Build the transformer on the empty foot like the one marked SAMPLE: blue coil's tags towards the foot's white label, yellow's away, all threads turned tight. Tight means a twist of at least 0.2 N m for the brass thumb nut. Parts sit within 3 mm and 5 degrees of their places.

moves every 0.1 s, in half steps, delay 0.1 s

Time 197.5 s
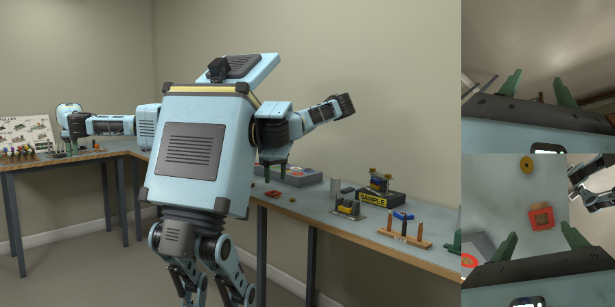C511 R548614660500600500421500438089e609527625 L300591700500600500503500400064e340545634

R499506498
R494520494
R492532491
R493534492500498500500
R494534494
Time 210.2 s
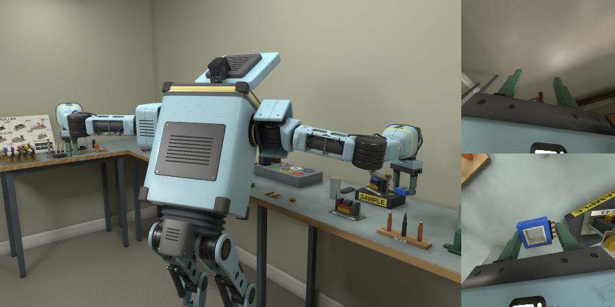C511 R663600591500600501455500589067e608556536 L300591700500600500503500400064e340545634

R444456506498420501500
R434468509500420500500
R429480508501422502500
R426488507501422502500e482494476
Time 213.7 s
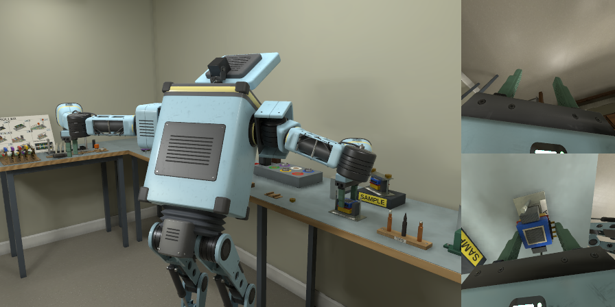C511 R613621596500600500422500437067e594561521 L300591700500600500503500400064e340545634

hold
R500500500
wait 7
R500500500500500500520
hold
hold
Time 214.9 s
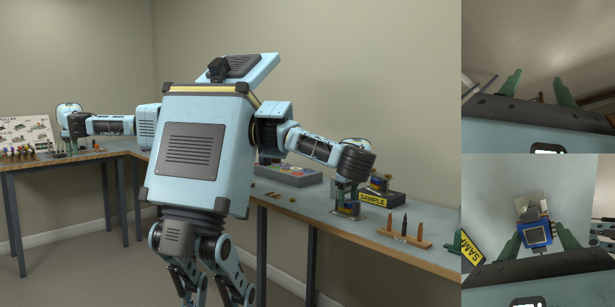C511 R613621596500600500422500437077e594561521 L300591700500600500503500400064e340545634

hold
R500496500
R500478500
R500452500
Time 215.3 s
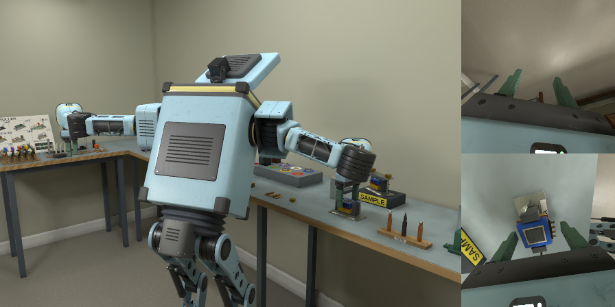C511 R613620596500600500422500437087e594561521 L300591700500600500503500400064e340545634

R500418500500498500500
R503394510500492500500
R512400542498474501500
R524420576498454501500
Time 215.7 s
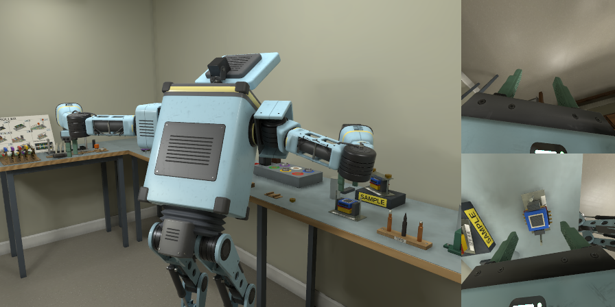C511 R614599599500600500428500431087e598560525 L299591700500600500503500400064e340545634

R534452605500438500500
R538478621500428500500
R538492625500424500500
R539498627502424499500
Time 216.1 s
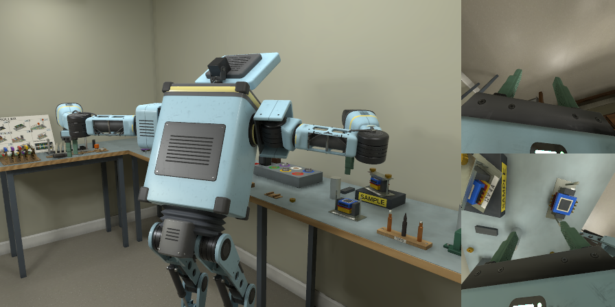C511 R622592624499600499471499404087e615549548 L300591700500600500503500400064e340545634

R540500629502424499500
R540504629502424499500e531454625
R541514626502424499500e519466624
R540530620502426499500e509480621 Le500504500
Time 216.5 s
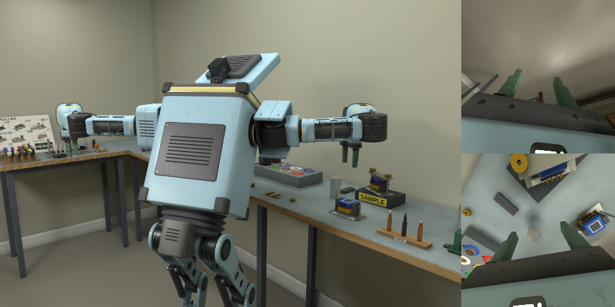C511 R629592648499600499521500402087e622540568 L300591700500600500503500400064e340545634

R533556608502436499500e499490613
R527582586502448499500e494498595
R520586553501468497500e493502568
R511576524501488497500e495508540
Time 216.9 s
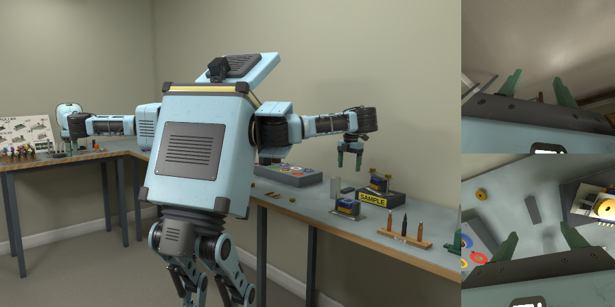C511 R635605670499600499561500421087e622537593 L300591700500600500503500400064e340545634

R506554506502498499500e498510517
R502532499e499504507
R502518499e499498503
R500510500e499496503
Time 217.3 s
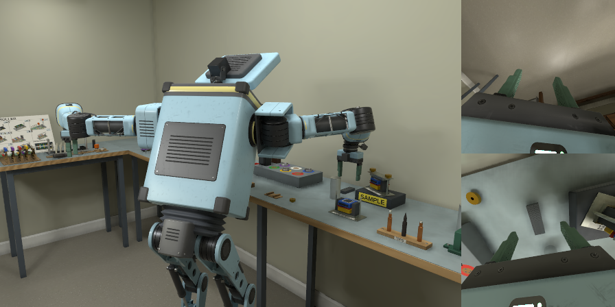C511 R636615672500600500563500422087e621538599 L300591700500600500503500400064e340545634

Re499494503
R500500500
hold
hold
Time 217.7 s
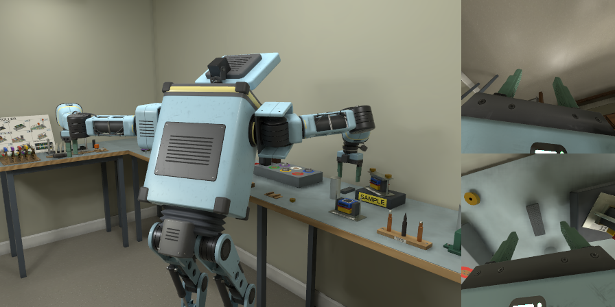C511 R636616672500600500563500422087e621538599 L300591700500600500503500400064e340545634

R499518503500500500470
R497538504500498500500
R497556504e497514523
R497560504500498500500e495512524
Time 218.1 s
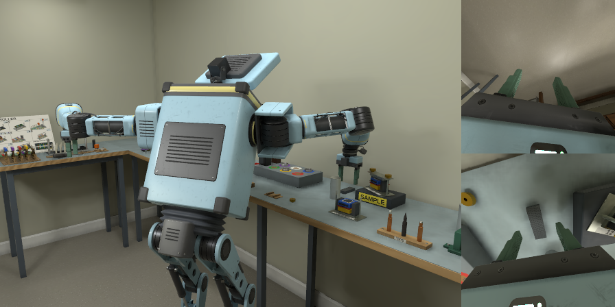C511 R636621672500600500563500423062e621539601 L300591700500600500503500400064e340545634

R498550501e495506519
R500532500e496504514
R500514500
hold
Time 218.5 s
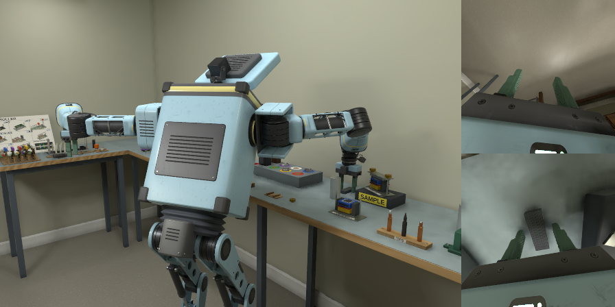C511 R636631673500600500564500423057e620541605 L300591700500600500503500400064e340545634

hold
hold
R500498500500500500460
R500500500500500500460
R500500500500500500460
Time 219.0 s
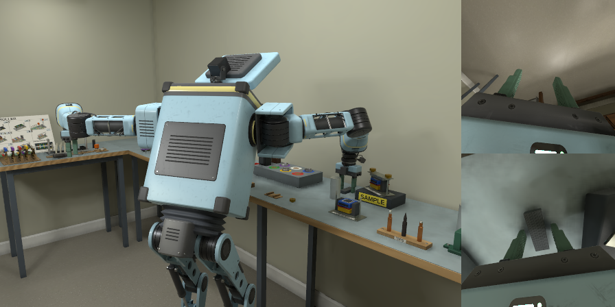C511 R635631673500600500564500423044e620541605 L300591700500600500503500400064e340545634

R500500500500500500464
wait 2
R500496500
R500478500
R500452500
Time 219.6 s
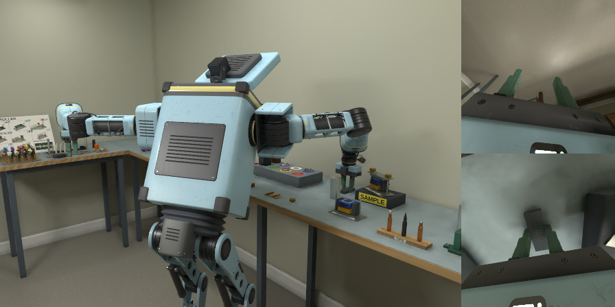C511 R635631672500600500564500423030e620541605 L300591700500600500503500400064e340545634

R498416501
R496388497500502500500
R493376488500514500500
R490380469500532500500
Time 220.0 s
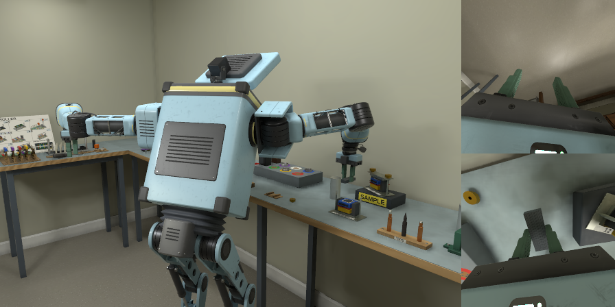C511 R635614672500600500564500423030e620534600 L300591700500600500503500400064e340545634

R481404437500552500500
R472432406498570501500
R467460383498578501500
R464480375498580501500
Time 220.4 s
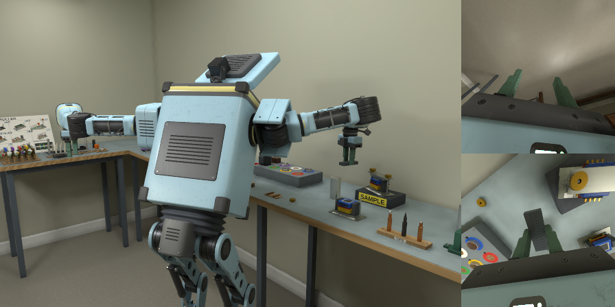C511 R631592656501600500525500403030e621530576 L300591700500600500503500400064e340545634

R463494374499580503500
R463500374499580503500
R464502375498580501500e460624392
R464504375497580499500e446614404
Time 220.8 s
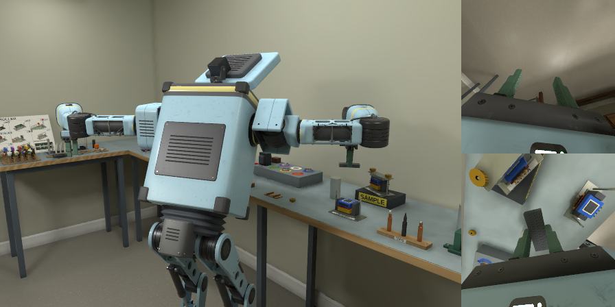C511 R624591632500600501473501404030e618547555 L300591700500600500503500400064e340545634

R464514375498572501500e432586403
R467528381498562501500e421552395
R476542404497540499500e426518409
R484550435497520499500e441496428
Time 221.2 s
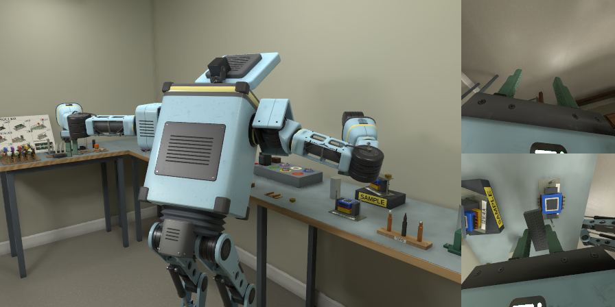C511 R617594606500600501428501431030e604566534 L300591700500600500503500400064e340545634

R490542466e465488458
R495530487e485488481
R501516497e496482489
R502510499e500486496
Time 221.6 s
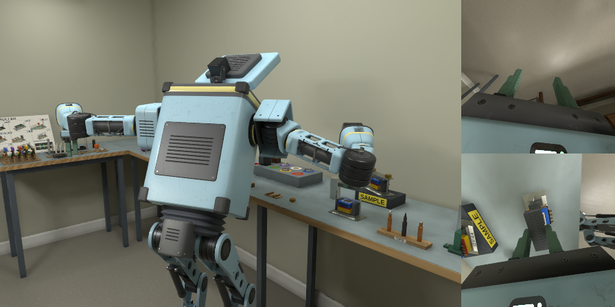C511 R614604597500600500422500438030e595564523 L300591700500600500503500400064e340545634

R500504500e500490496
Re499500498
hold
hold
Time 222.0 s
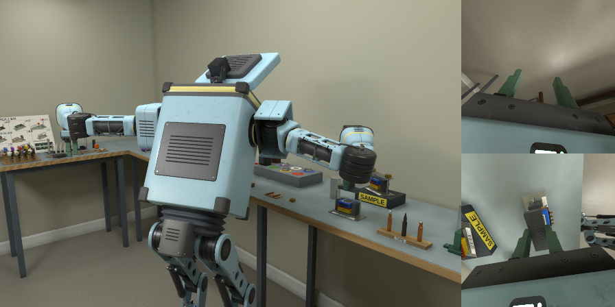C511 R614605597500600500422500437030e595563523 L300591700500600500503500400064e340545634

R500500500
hold
hold
hold
R499512498
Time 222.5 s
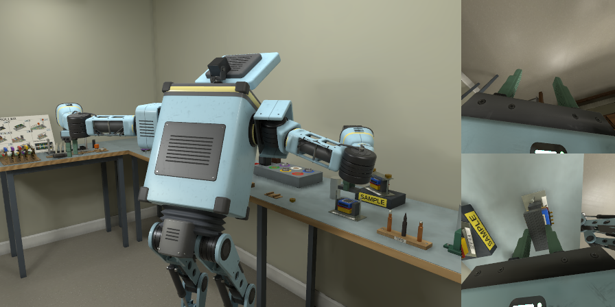C511 R614605597500600500422500438030e595563523 L300591700500600500503500400064e340545634

R497526499
R498538501
R498544501
R500536500
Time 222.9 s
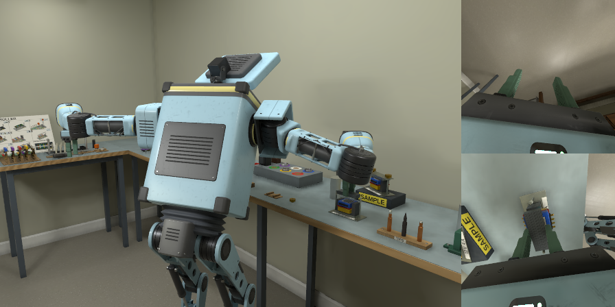C511 R614613597500600500422500438030e594563522 L300591700500600500503500400064e340545634

R500520500
R500506500
R499502498
hold
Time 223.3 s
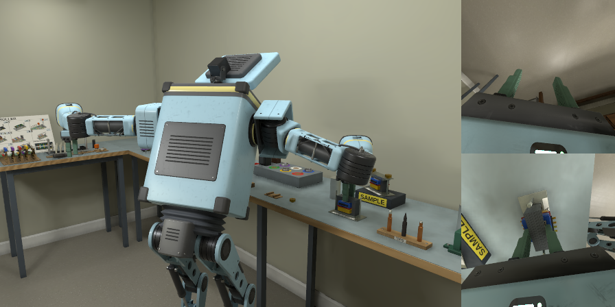C511 R614616597500600500422500438030e594564522 L300591700500600500503500400064e340545634

hold
R500498500
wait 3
R500500500500500500520
hold
hold
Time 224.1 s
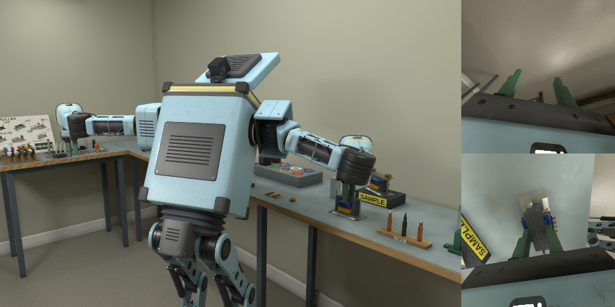C511 R614616597500600500422500438045e594564522 L300591700500600500503500400064e340545634

hold
R500492500 L499500498
R500472500 L493502495
R500446500 L492502493500498500500
